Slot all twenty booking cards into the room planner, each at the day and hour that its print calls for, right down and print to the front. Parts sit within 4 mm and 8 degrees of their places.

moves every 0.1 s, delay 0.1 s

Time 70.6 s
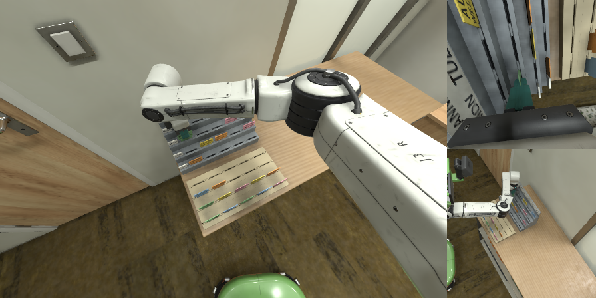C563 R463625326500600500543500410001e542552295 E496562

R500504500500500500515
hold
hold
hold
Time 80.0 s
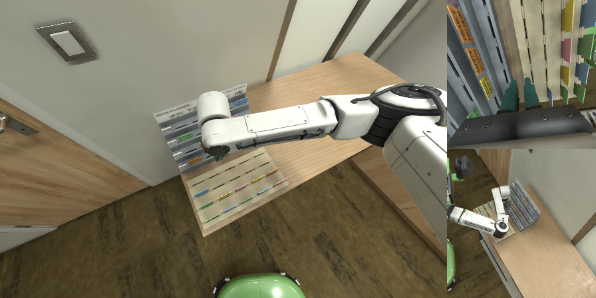C563 R492628300500600500543500410016e576556290 E496562

R477513456e480515500
R477513457e478515500
R478514460e478517498
R482514465e480517497
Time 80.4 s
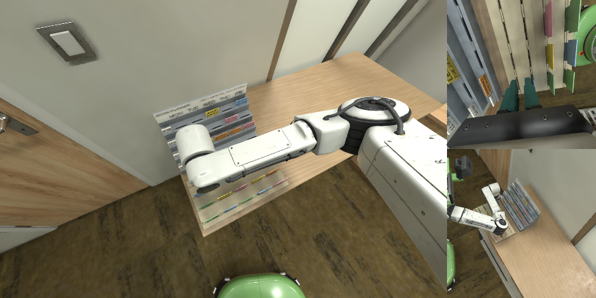C563 R483633284500600500543500410016e569561290 E496562

R489512477e487512497
R495510488
R498506496
hold
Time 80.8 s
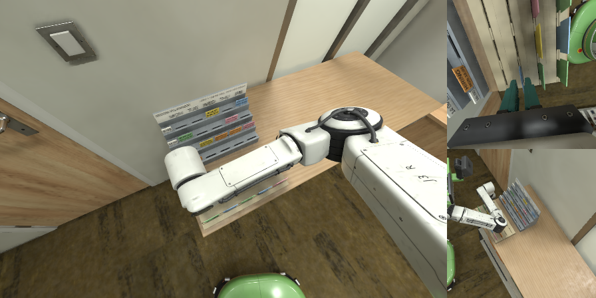C563 R479638276500600500543500410016e563567288 E496562

hold
hold
R500508500
R500516500
R500517500
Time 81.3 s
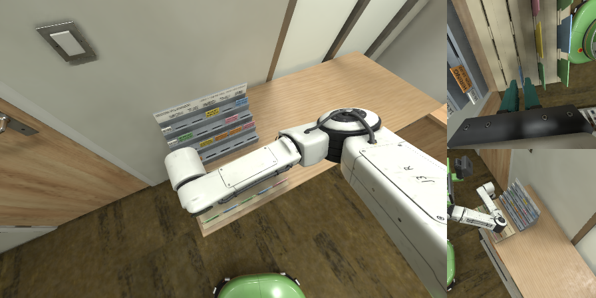C563 R479639276500600500543500410016e563568288 E496562

R500511500
R501506500
hold
R500500500
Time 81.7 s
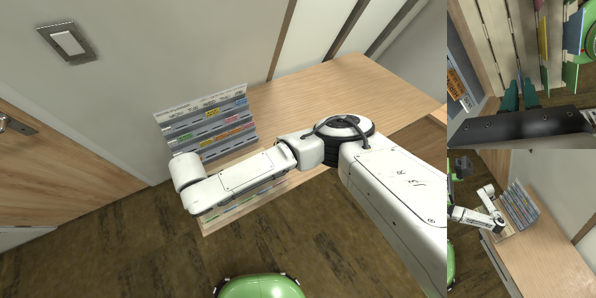C563 R479645276500600500543500410016e563571287 E496562

R500499500500500501484
hold
R500500500500500500500
hold
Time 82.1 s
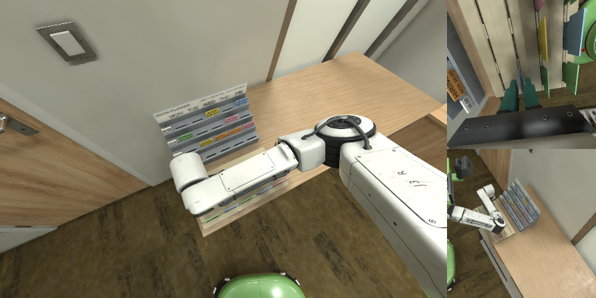C563 R479645276499600500543500410016e563571287 E496562

hold
hold
hold
hold
R500483500
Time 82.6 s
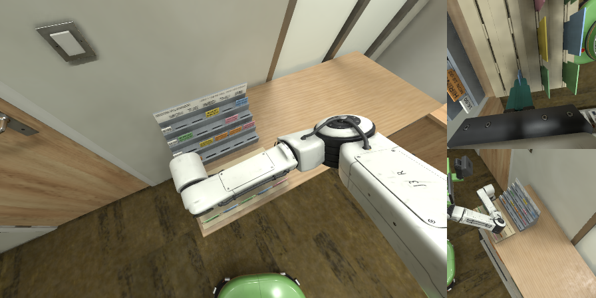C563 R479645276500600500543500410001e563571287 E496562

R500467500
R502456503e504477510
R505453507e506473511
R510455514e512473509
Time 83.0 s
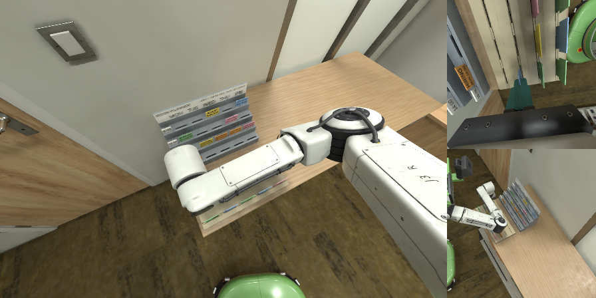C563 R479631277500600500543500410001e565562290 E496562

R515460521e518475506
R520470530e524476503
R525481536
R527492540
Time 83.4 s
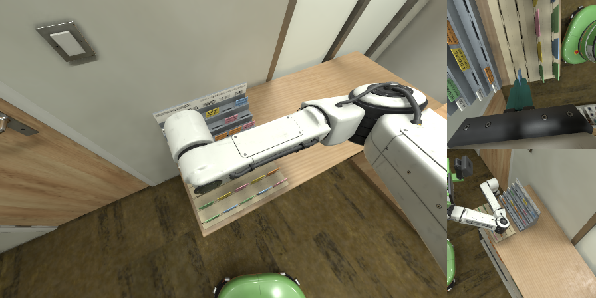C563 R485617285500600500543500410001e571555292 E496562

R528500541
R528506541
R528510540
R528514539
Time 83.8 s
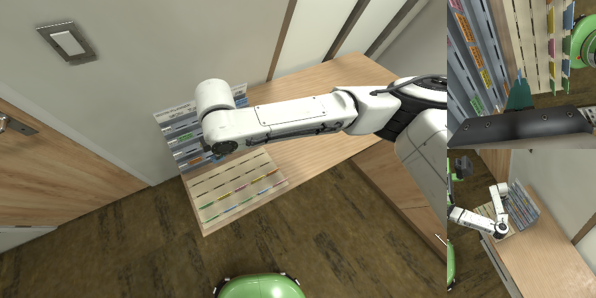C563 R499616304500600500543500410001e584551289 E496562

R527517538e514500494
R526520537e509501496
R525521537
R523522533
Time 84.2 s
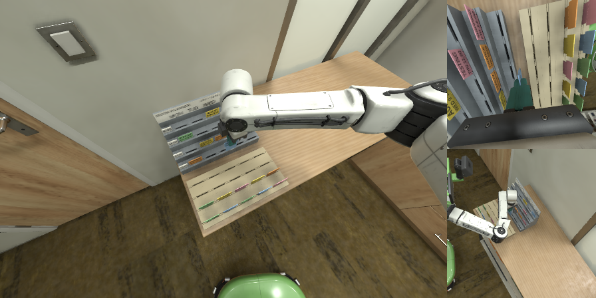C563 R509623318500600499543500410001e588551287 E496562

R520520528
R512516517
R505511507
R501505502
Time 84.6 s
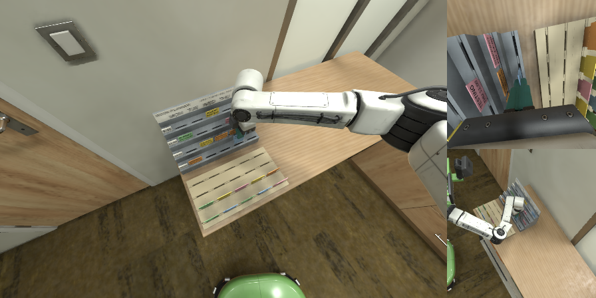C563 R517632330500600499543500410001e588555285 E496562

hold
hold
hold
R500505499
R500512499
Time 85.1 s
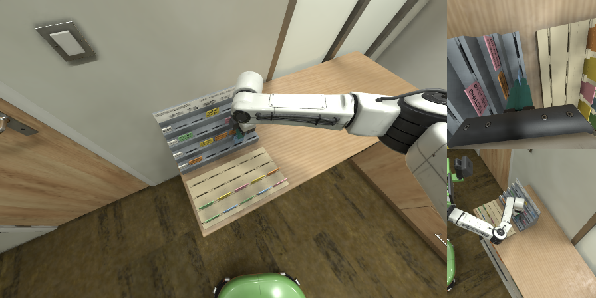C563 R517633330500600500543500410001e588555285 E496562

R500520500
R500524500e495510498
R500522500
R500515500
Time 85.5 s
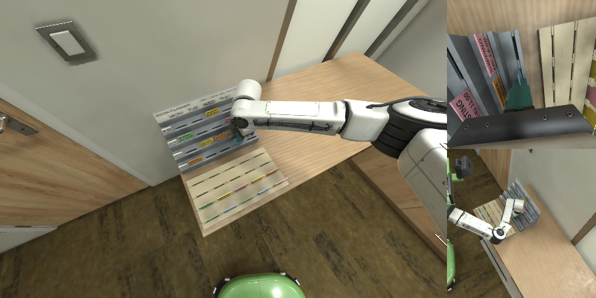C563 R517642330500600500543500410001e586560285 E496562

R500509499
R500504500500500500515
hold
hold
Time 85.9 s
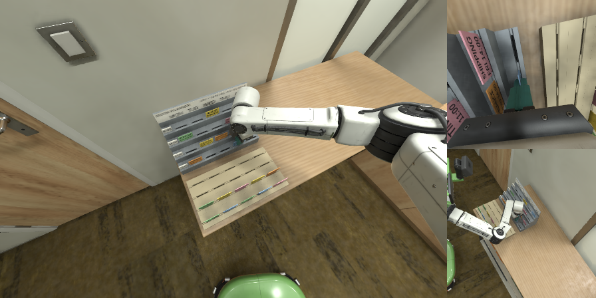C563 R517645330500600500543500410001e586561284 E496562

hold
hold
hold
hold
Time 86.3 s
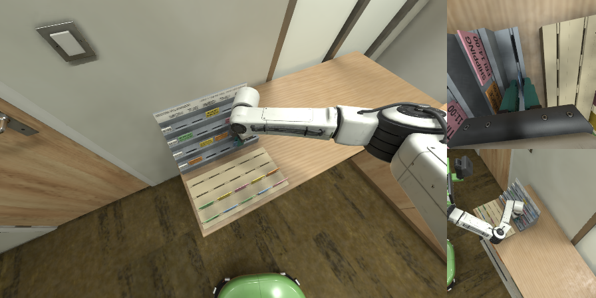C563 R517645330500600500543500410016e585561284 E496562

hold
R500486500
R502472498
R510466490
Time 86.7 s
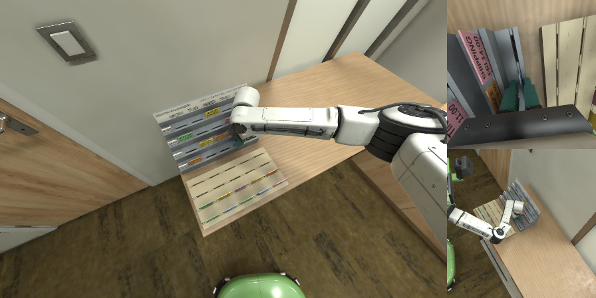C563 R517643330500600500543500410016e586560284 E496562

R518469480e528483492
R526478473e535486485
R530490468e537493479
R532499465e537498475
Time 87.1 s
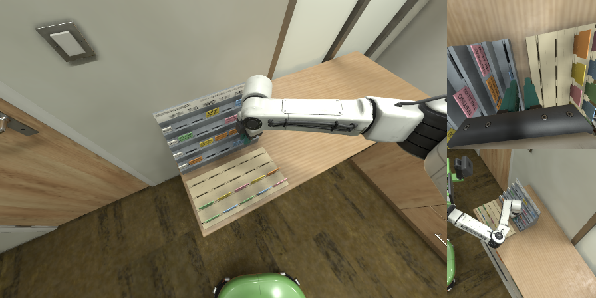C563 R526630321500600500543500410016e601554278 E496562

R533503464
R533506465
R532509466
R530511467
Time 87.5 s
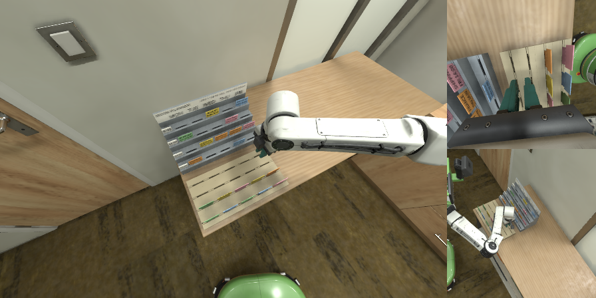C563 R539632306500600500543500410016e615554266 E496562

R527512471
R517512481
R508511491
hold
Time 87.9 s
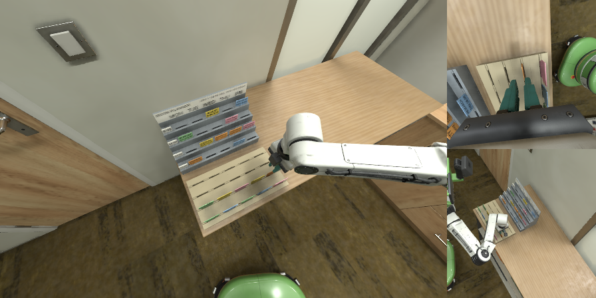C563 R548637296500600500543500410016e622556257 E496562

R501502499
hold
hold
R500508500
R500516501
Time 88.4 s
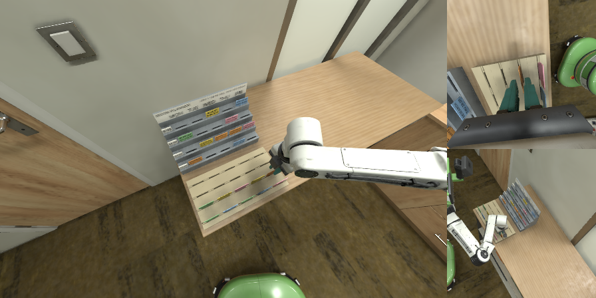C563 R549638296500600500543500410016e622557256 E496562

R500517500
R500512500
R500506500
hold
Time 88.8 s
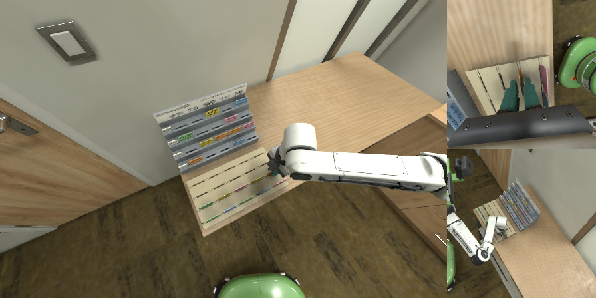C563 R549645296500600500543500410016e621560256 E496562

hold
R500499500500500500484
hold
hold
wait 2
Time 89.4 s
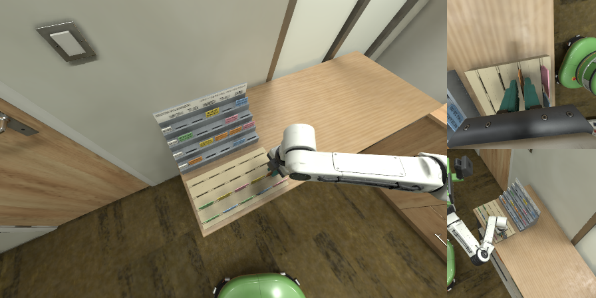C563 R549645296500600500543500410007e621560256 E496562

hold
hold
hold
R500484500
R499467500
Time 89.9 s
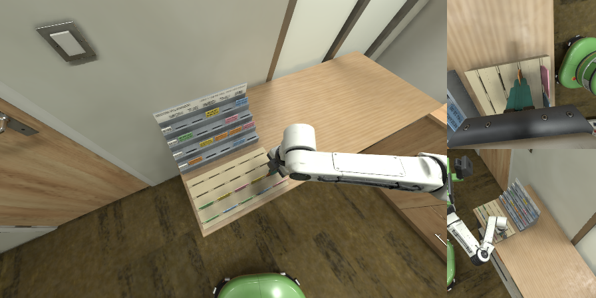C563 R549645296500600500543500410001e621560256 E496562

R497455502
R492452504e502472511
R484453507e495473518
R477457511500500500500e487477524
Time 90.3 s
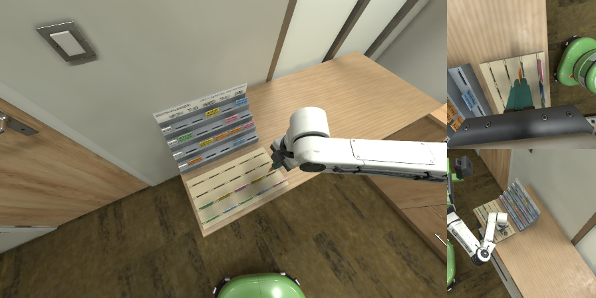C563 R547625297500600500543500410001e622548261 E496562

R469464516e479481530
R464471519
R459479521
R457484523
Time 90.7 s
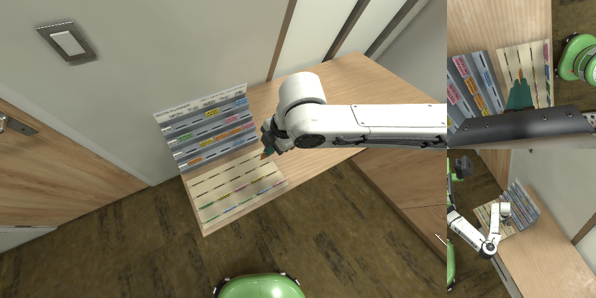C563 R535612303500600500543500410001e614543271 E496562

R455490523
R455494523
R454498523
R454500524e454500523
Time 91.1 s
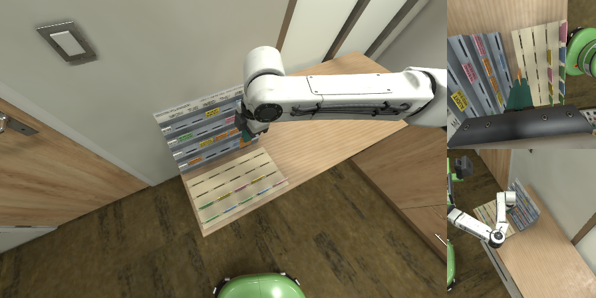C563 R514607314500600500543500410001e592542287 E496562

R455503524e454499520
R455505524e453500517
R455508524
R456509523
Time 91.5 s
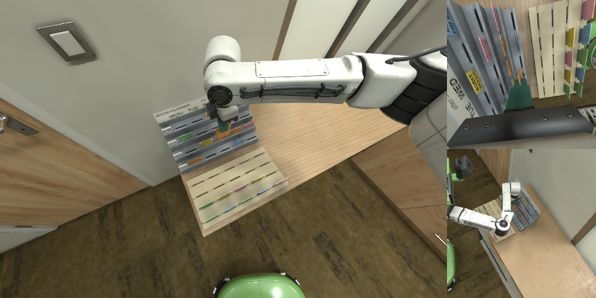C563 R495609325500600499543499410001e572542295 E496562

R460511521
R466511517
R479511511
R491508506
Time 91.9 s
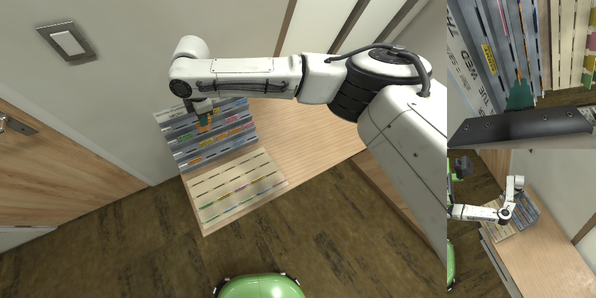C563 R479614333500600499543499410001e556545297 E496562

R499505503
hold
hold
hold
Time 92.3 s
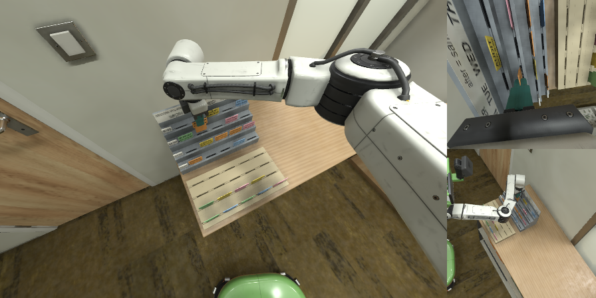C563 R478615334500600500543500410001e555546296 E496562

R500505499
R500512498e500503499
R500520499
R500524500
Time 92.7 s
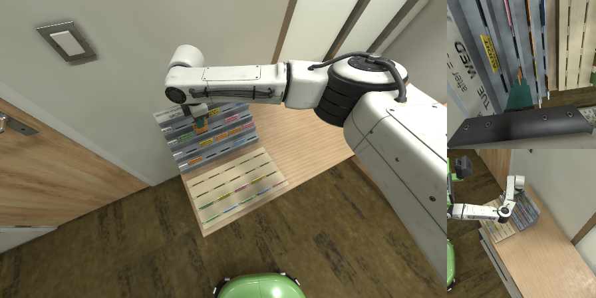C563 R478619334500600500543500410001e555547296 E496562

R500522500
R500515500
R500508500
R500504500500500500515
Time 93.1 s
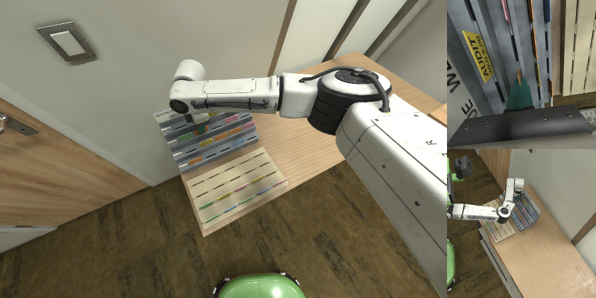C563 R478627334500600500543500410001e553551295 E496562

hold
hold
hold
hold
hold
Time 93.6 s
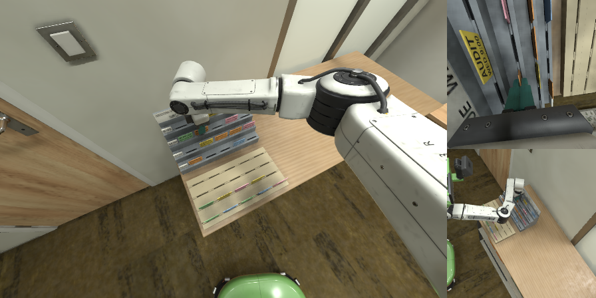C563 R478628334500600500543500410013e553552295 E496562

hold
hold
R500486500
R502473498
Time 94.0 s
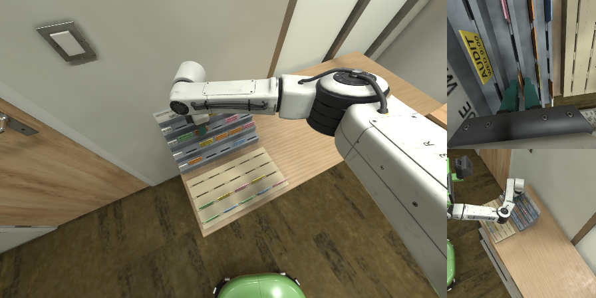C563 R478627334500600499543500410016e553552295 E496562

R511466491e520481503
R522468482e533481501
R533480474e542489497
R539495468
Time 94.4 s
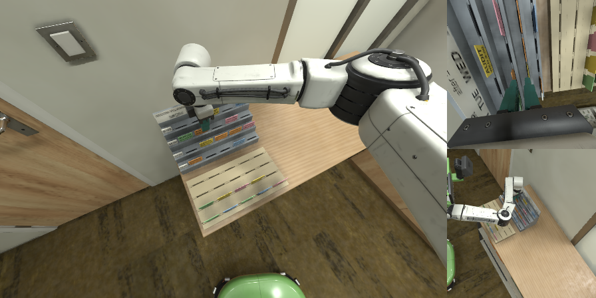C563 R484614329500600500543500410016e561545296 E496562

R542507465
R543512465
R542517466
R541519466e541509480
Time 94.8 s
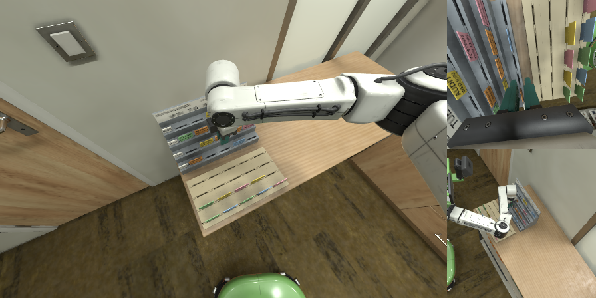C563 R504618312500600500543500410016e586549288 E496562

R540520467e539508478
R539521467e538510475
R538523468500500500500e537513472
R538524469e535511471
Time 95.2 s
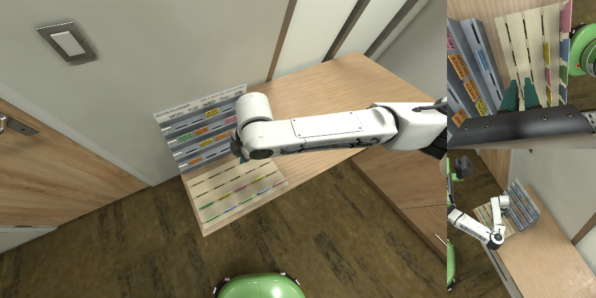C563 R518626300500600500543500410016e599552281 E496562

R535523472
R528521476
R518517484
R509512493
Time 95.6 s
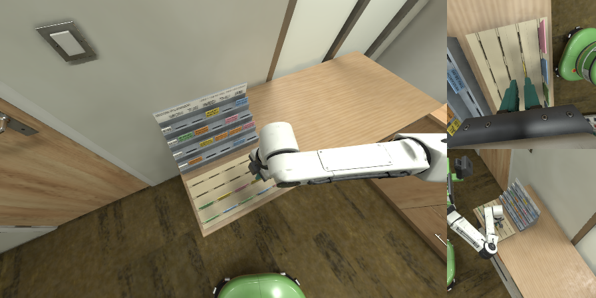C563 R532636288499600500543501410016e613557267 E496562

R503507498
hold
hold
hold
R500508500
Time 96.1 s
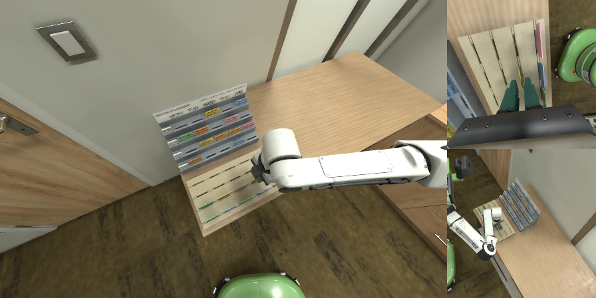C563 R533638288500600500543500410016e613558266 E496562

R500516500
R500517499
R500511500
R500506500
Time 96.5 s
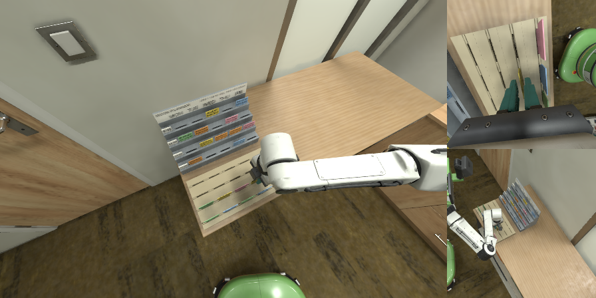C563 R533643288500600500543500410016e612561266 E496562

hold
hold
R500499500500500500484
hold
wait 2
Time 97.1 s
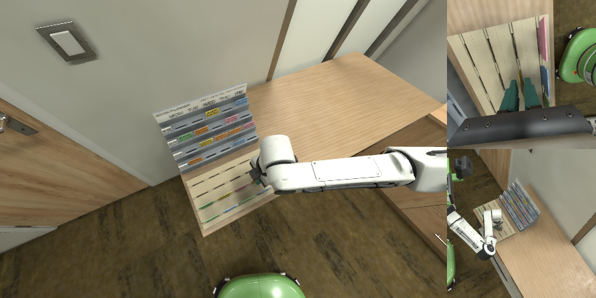C563 R533645288500600500543500410016e612561266 E496562

hold
hold
hold
hold
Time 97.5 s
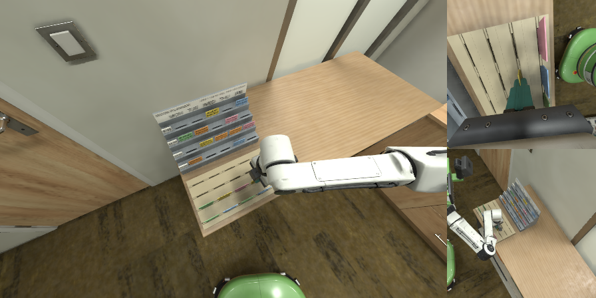C563 R533645288500600500543500410001e612561266 E496562

R500484500
R500467501
R500457505
R500456511
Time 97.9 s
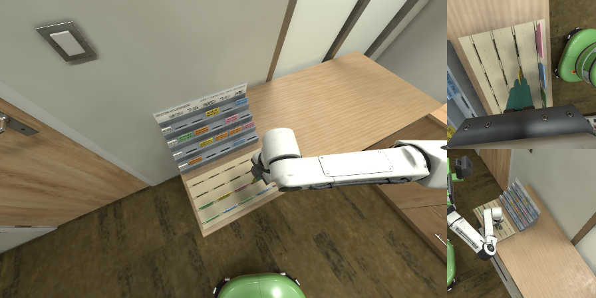C563 R533633289500600500543500410001e614555267 E496562

R499460522
R499469533
R499482543
R500493547
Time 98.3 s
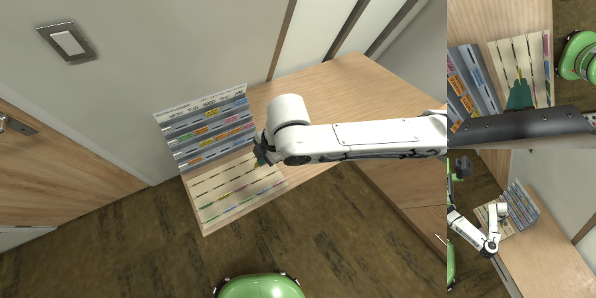C563 R533621299500600500543500410001e613547271 E496562

R499503548e483494516
R499509548
R499514547
R500517545
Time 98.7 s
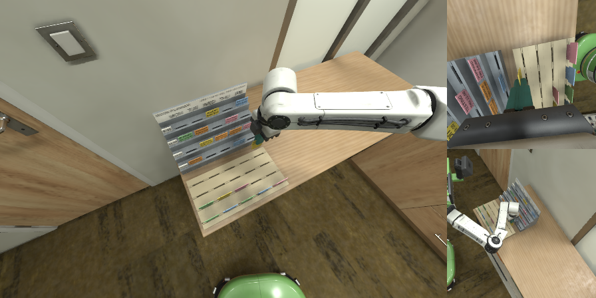C563 R533623322500600499543500410001e604545279 E496562

R500519541
R500519535
R500516522
R500511509
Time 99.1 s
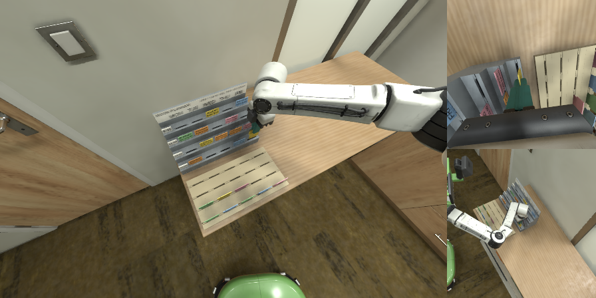C563 R533630336500600499543499410001e597549282 E496562

R500505502
R500502500
hold
R500500500
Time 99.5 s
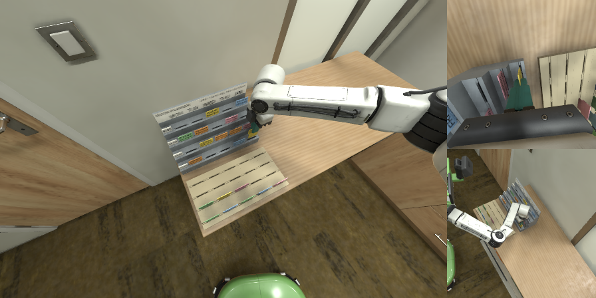C563 R533633337500600500543500410001e595551283 E496562

R500500500e499498501
R500505500e498500501
R500512499e497504501
R500520499
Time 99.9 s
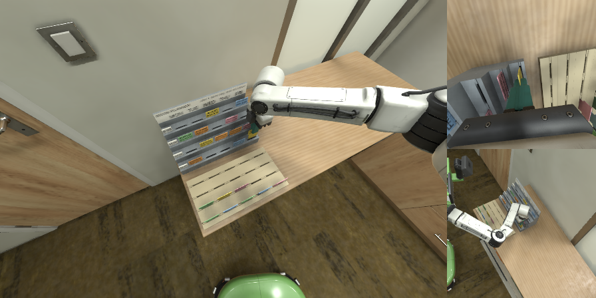C563 R533634338500600500543500410001e595550283 E496562

R500524500
R500521500
R500515500
R500508500
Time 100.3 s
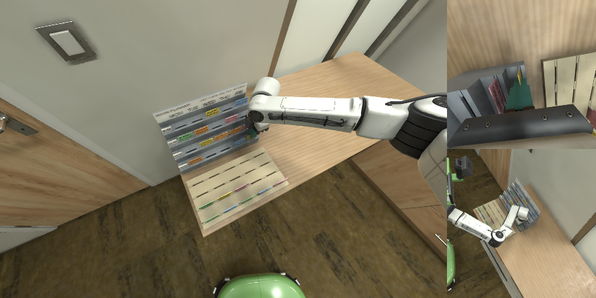C563 R533643337500600500543500410001e593555283 E496562

R500504500500500500515
hold
hold
hold
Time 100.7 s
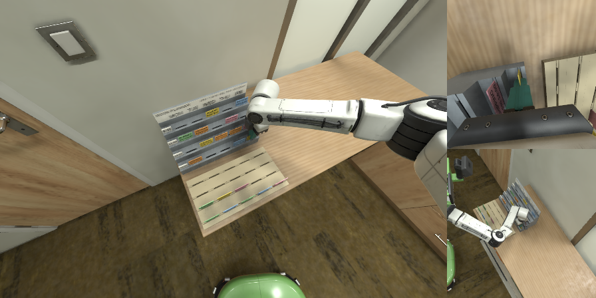C563 R533645337500600500543500410007e592557283 E496562

hold
hold
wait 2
R500486499
R500472497
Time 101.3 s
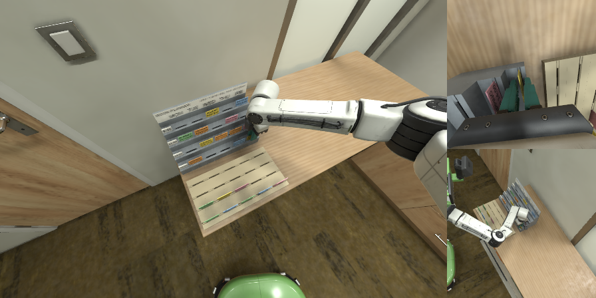C563 R533644337500600500543500410016e593556283 E496562

R497466486e513480499
R493470473
R489479461
R488489455
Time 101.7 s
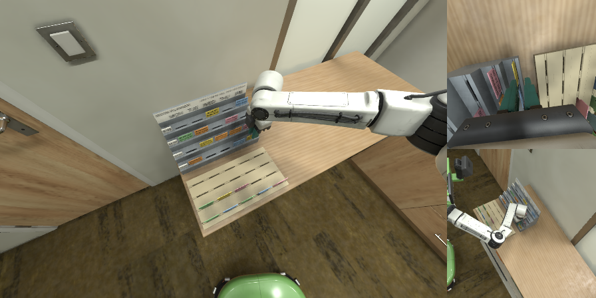C563 R531633332500600500543500410016e597550282 E496562

R487497452
R487501452e507504494
R487503452
R487505452
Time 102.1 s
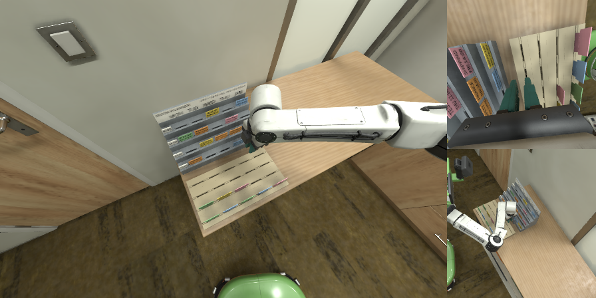C563 R525630310500600500543500410016e603552278 E496562

R487507452
R487509453
R488510456
R490511462
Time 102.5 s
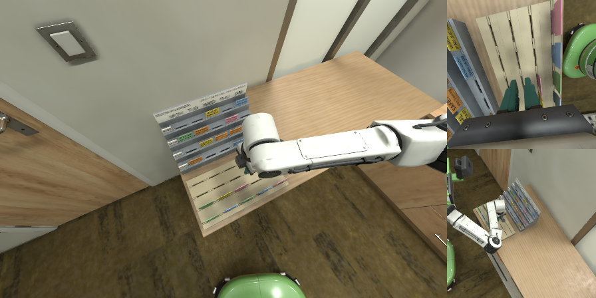C563 R520633292500600500543500410016e603557276 E496562

R493511474
R497509487
R499505496
hold
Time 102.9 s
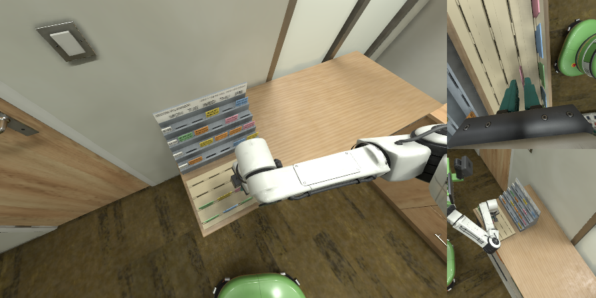C563 R517638280500600500543500410016e601563274 E496562

hold
R500500500
R500501500
R500509500
R500516500
